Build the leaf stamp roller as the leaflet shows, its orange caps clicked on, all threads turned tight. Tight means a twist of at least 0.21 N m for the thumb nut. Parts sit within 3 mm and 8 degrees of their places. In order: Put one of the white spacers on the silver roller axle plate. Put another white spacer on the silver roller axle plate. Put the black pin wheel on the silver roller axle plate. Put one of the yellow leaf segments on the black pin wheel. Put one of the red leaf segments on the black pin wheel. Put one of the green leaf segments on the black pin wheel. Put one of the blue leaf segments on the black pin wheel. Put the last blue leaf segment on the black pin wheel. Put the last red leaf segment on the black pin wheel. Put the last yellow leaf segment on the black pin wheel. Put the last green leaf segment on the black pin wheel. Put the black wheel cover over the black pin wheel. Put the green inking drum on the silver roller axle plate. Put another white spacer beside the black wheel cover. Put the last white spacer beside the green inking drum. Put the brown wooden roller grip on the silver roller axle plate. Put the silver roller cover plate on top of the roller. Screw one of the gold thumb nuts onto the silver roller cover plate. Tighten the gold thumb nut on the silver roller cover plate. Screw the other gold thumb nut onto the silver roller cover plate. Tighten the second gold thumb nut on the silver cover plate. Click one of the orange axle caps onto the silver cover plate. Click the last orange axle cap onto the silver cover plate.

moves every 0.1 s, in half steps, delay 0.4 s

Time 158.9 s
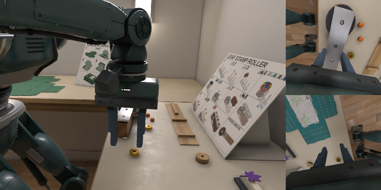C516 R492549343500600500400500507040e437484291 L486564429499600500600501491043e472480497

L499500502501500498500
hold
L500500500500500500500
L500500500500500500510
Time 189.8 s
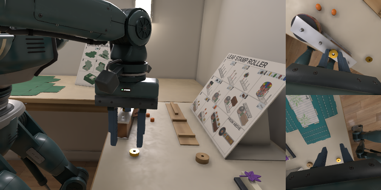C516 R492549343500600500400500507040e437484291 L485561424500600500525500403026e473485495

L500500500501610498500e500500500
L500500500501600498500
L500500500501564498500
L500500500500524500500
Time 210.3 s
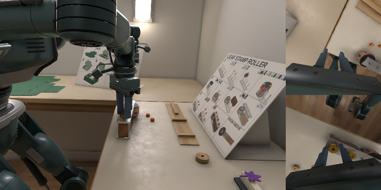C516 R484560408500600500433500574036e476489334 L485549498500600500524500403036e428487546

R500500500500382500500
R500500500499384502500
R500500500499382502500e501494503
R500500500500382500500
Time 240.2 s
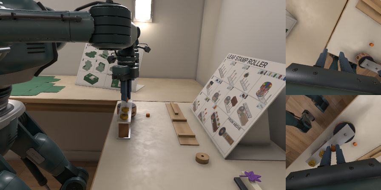C516 R483556437500600500548500588015e481493362 L485549498500600500524500403036e428487546

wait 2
R501502498
R505502496
R509502494
R509504494
R504506498
R500508500
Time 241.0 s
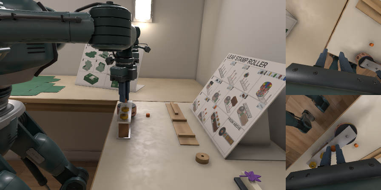C516 R482557437500600500548500588015e481494362 L485549498500600500524500403036e428487546

R500510500
R500510500
R500508500
R500508500
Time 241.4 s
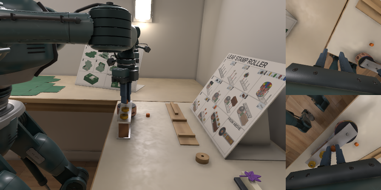C516 R483558436500600500548500588015e481494361 L485549498500600500524500403036e428487546

R500510500
R500510500
hold
hold
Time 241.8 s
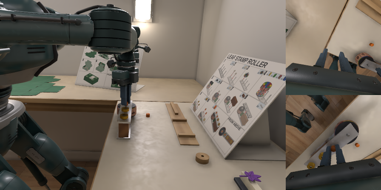C516 R483560436500600500548500588015e481495361 L485549498500600500524500403036e428487546

R500502500500500500510
R500502500500500500507
hold
hold
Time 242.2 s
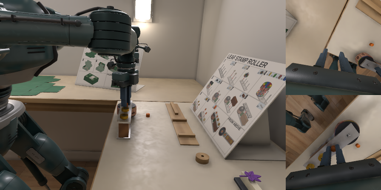C516 R483561436501600500548500588015e481496361 L485549498500600500524500403036e428487546

R500496500
R500488500
R500482500
R501482498
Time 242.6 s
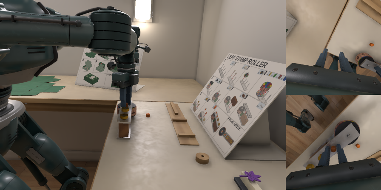C516 R483562436501600500548500588022e481496361 L485549498500600500524500403036e428487546

R501486498
R500492500
hold
hold
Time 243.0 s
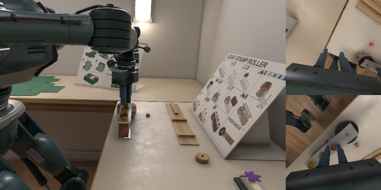C516 R483559436501600500548500588022e481495361 L485549498500600500524500403036e428487546

R502500501499500502478
hold
R500500500
R498504499
R500508500
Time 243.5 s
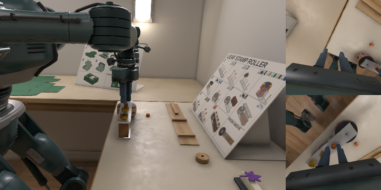C516 R483558436501600500548500588022e481494361 L485549498500600500524500403036e428487546

R500512500
R500512500
R500516500
R500522500
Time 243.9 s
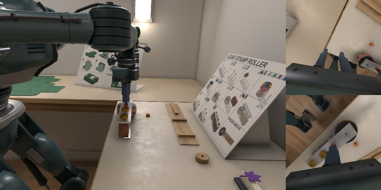C516 R483558436500600499548501588000e481494361 L485549498500600500524500403036e428487546

R500526500
R499530497
R499534497
R500538500
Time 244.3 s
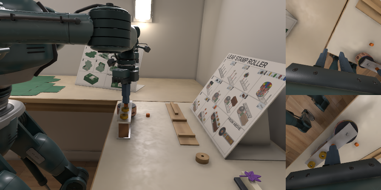C516 R484559436500600500548500588000e481495361 L485549498500600500524500403036e428487546

R502502501500500500500
hold
R502502501502500501500 L502500501
hold
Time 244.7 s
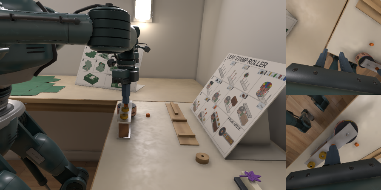C516 R483559436501600500548500588000e481495361 L485549497500600500524500403036e428487546

R498502499
hold
R498502499500500500524
R498494499499500502500
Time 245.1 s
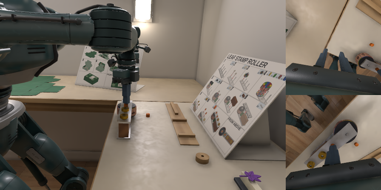C516 R484559436501600500548500588000e481495361 L485549498500600500524500403036e428487546

R500482500499498502500
R522472515500496500500
R548472533500494500500
R568486549500490500500
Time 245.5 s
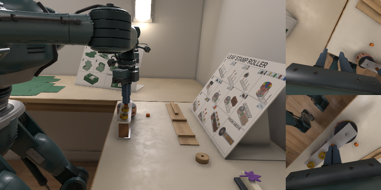C516 R484559436500600500548500588007e481495361 L485549498500600500524500403036e428487546

R577506557500488500500
R572530551500488500500
R555548537500490500500
R533548522
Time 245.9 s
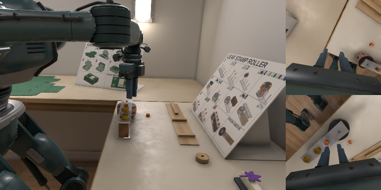C516 R490554441500600500545500589024e480493365 L485549498500600500524500403036e428487546

R518538512501496498500
R508524506
hold
hold
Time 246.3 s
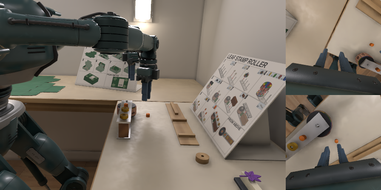C516 R504561451499600499538501593024e478497380 L485549498500600500524500403036e428487546

R500502500
R500510500
R500522500
R500536500
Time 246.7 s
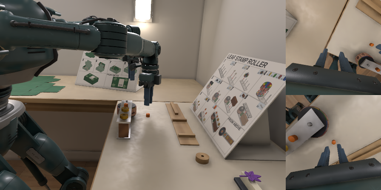C516 R505565452499600500536500593024e477500383 L485549498500600500524500403036e428487546

R500546500
R500544500
R500534500
R500524500
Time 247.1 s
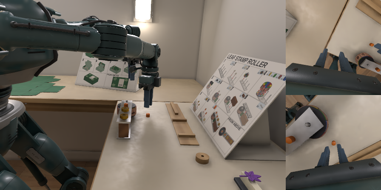C516 R505568452500600500537500593024e477501383 L485549498500600500524500403036e428487546

R499516502
R500508500
hold
hold
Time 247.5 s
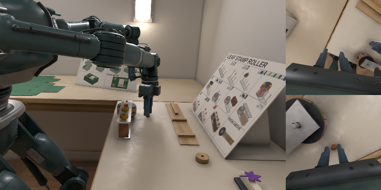C516 R505576452499600500537500593024e476506384 L485549498500600500524500403036e428487546

hold
R500500500500500500476
hold
hold
hold
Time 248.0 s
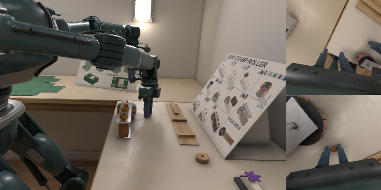C516 R505578452500600500536500593024e476507384 L485549498500600500524500403036e428487546

hold
R499490502
R499474502
R500450500
R498428499500498500500
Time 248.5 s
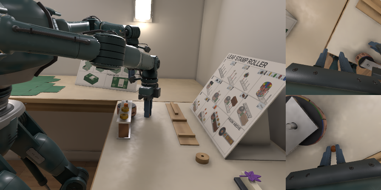C516 R505578452500600500536500593015e476507384 L485549498500600500524500403036e428487546

R488412499500494500500
R471412500500490500500
R442436500500488500500
R417468497499490502500
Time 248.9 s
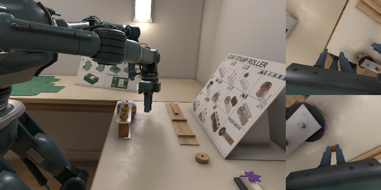C516 R505570452500600500536500593015e476504383 L485549498500600500524500403036e428487546

R413498497499490502500
R425514497500492500500
R448520499500494500500
R472514498
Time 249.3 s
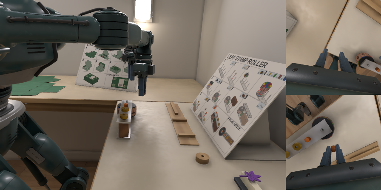C516 R496555452500600500530500596015e478494379 L485549498500600500524500403036e428487546

R488510499
R494506501
R497502501
hold
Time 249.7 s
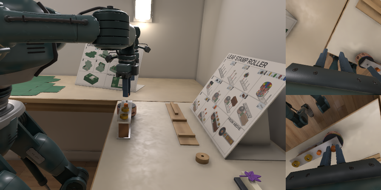C516 R482557451500600500524500597015e479494376 L485549498500600500524500403036e428487546

hold
hold
R506502499
R509502497
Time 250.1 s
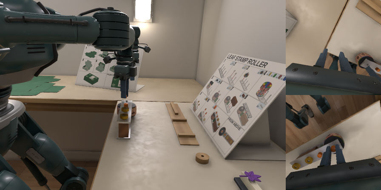C516 R481558451500600500525500597015e479495376 L485549498500600500524500403036e428487546

R511502495
R507504497
R503508499
R500510500
R500510500
R500508500
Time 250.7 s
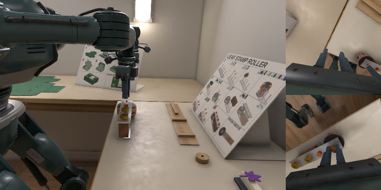C516 R483558450500600500525500597015e479495375 L485549498500600500524500403036e428487546

R500508500
R500508500
R500510500
R500508500
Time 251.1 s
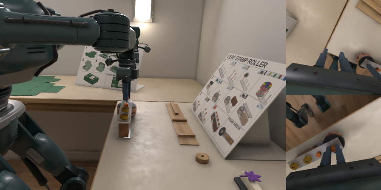C516 R483560450500600500525500597015e479496375 L485549498500600500524500403036e428487546

hold
hold
R500502500499500502510
R500502500500500500507
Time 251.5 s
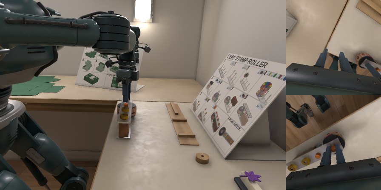C516 R483562450500600500525500597015e479497375 L485549498500600500524500403036e428487546

R500502500500500500500
hold
R500496500
R500488500
R500482500
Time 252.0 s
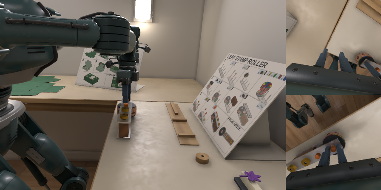C516 R483562450500600500524500597022e479497375 L485549498500600500524500403036e428487546

R500480500
R500484500
hold
hold
